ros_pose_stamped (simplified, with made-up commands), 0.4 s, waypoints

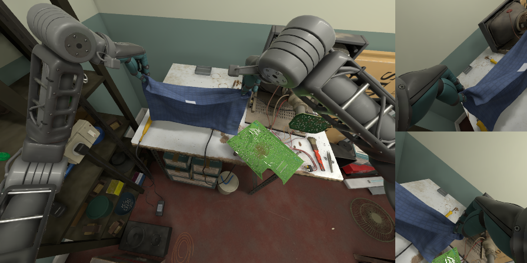R 606 -88 1039, 19 -2 -98, 98 3 19, 0, tips 21 39 125, 21 53 126, 5 45 124, -13 47 122. L 621 244 1039, 21 -1 -98, -94 29 -20, 0, tips 15 -40 125, 22 -53 126, 5 -48 124, -13 -47 121. Base. Head 8 55. Camera 232 10 1320, 57 8 -82, 14 -99 0
right_pose: {position: {x: 0.6062, y: -0.0878, z: 1.0392}, orientation: {x: 0.695, y: 0.712, z: 0.060, w: 0.075}}
right_gripper: {position: 0.0000}
right_thumb: {thumb_x: 0.0215, thumb_y: 0.0387, thumb_z: 0.1249}
right_index: {index_x: 0.0214, index_y: 0.0528, index_z: 0.1264}
right_middle: {middle_x: 0.0046, middle_y: 0.0447, middle_z: 0.1236}
right_ring: {ring_x: -0.0129, ring_y: 0.0467, ring_z: 0.1220}
left_pose: {position: {x: 0.6212, y: 0.2445, z: 1.0389}, orientation: {x: -0.592, y: 0.799, z: -0.065, w: 0.081}}
left_gripper: {position: 0.0000}
left_thumb: {thumb_x: 0.0150, thumb_y: -0.0405, thumb_z: 0.1246}
left_index: {index_x: 0.0216, index_y: -0.0530, index_z: 0.1264}
left_middle: {middle_x: 0.0053, middle_y: -0.0480, middle_z: 0.1240}
left_ring: {ring_x: -0.0127, ring_y: -0.0472, ring_z: 0.1215}
base: {forward: 0.0000, left: 0.0000, turn_left: 0.000}
head: {pan: 0.140, tilt: 0.960}

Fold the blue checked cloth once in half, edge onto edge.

right_pose: {position: {x: 0.6449, y: -0.0870, z: 0.9822}, orientation: {x: 0.692, y: 0.708, z: 0.091, w: 0.105}}
right_thumb: {thumb_x: 0.0222, thumb_y: 0.0841, thumb_z: 0.0958}
right_index: {index_x: 0.0175, index_y: 0.0214, index_z: 0.1089}
right_middle: {middle_x: 0.0052, middle_y: 0.0352, middle_z: 0.1177}
left_pose: {position: {x: 0.6602, y: 0.2448, z: 0.9835}, orientation: {x: -0.589, y: 0.795, z: -0.092, w: 0.113}}
left_thumb: {thumb_x: 0.0216, thumb_y: -0.0852, thumb_z: 0.0961}
left_index: {index_x: 0.0181, index_y: -0.0230, index_z: 0.1101}
left_middle: {middle_x: 0.0047, middle_y: -0.0376, middle_z: 0.1171}
left_ring: {ring_x: -0.0127, ring_y: -0.0478, ring_z: 0.1214}
base: {forward: 0.0000, left: -0.0001, turn_left: 0.000}
head: {pan: 0.141, tilt: 0.960}
